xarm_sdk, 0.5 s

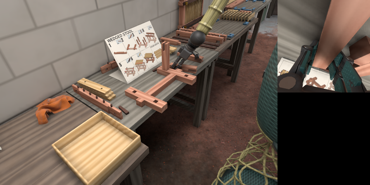R 732 -197 831, 50 15 -85, -29 96 0, 36. Base. Camera 90 738 1438, 61 -54 -59, -71 -70 -10
arm.set_servo_cartesian([731.8, -197.2, 831.2, 179.9, 31.7, -163.5])
arm.set_gripper_position(270)
base.move(0.0, 0.0, 0.0)

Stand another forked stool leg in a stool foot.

arm.set_servo_cartesian([732.3, -197.6, 847.1, 180.0, 31.5, -163.7])
arm.set_gripper_position(195)
